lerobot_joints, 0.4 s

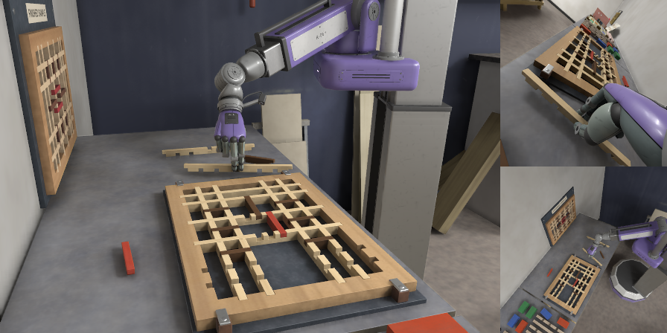R joints -45 72 46 36 -53 -69, 379 460 832, 0 0 -100, -11 99 0, 8, tips 16 36 122, 24 59 122, 6 57 123, -8 28 67, -17 30 59. Torso joints 700. Base. Camera 293 1492 1202, 5 -94 -34, -100 -5 0
{"j1.pos": -44.5, "j2.pos": 71.6, "j3.pos": 46.2, "j4.pos": 36.5, "j5.pos": -52.8, "j6.pos": -69.4, "grip.pos": 8, "thumb_x.pos": 15.7, "thumb_y.pos": 35.7, "thumb_z.pos": 122.0, "index_x.pos": 23.6, "index_y.pos": 59.2, "index_z.pos": 122.2, "middle_x.pos": 6.5, "middle_y.pos": 57.4, "middle_z.pos": 123.4, "ring_x.pos": -7.7, "ring_y.pos": 28.1, "ring_z.pos": 67.4, "little_x.pos": -16.7, "little_y.pos": 29.8, "little_z.pos": 58.8, "t1.pos": 699.9, "forward.pos": 0.0, "left.pos": 0.0, "turn_left.pos": 0.0}

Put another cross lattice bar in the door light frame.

{"j1.pos": -44.5, "j2.pos": 76.1, "j3.pos": 35.0, "j4.pos": 34.6, "j5.pos": -56.4, "j6.pos": -66.2, "grip.pos": 0, "thumb_x.pos": 16.3, "thumb_y.pos": 47.5, "thumb_z.pos": 117.8, "index_x.pos": 22.4, "index_y.pos": 54.9, "index_z.pos": 121.3, "middle_x.pos": 5.5, "middle_y.pos": 49.9, "middle_z.pos": 120.3, "ring_x.pos": -7.7, "ring_y.pos": 28.2, "ring_z.pos": 63.8, "little_x.pos": -16.5, "little_y.pos": 30.3, "little_z.pos": 58.4, "t1.pos": 699.9, "forward.pos": 0.0, "left.pos": 0.1, "turn_left.pos": 0.0}
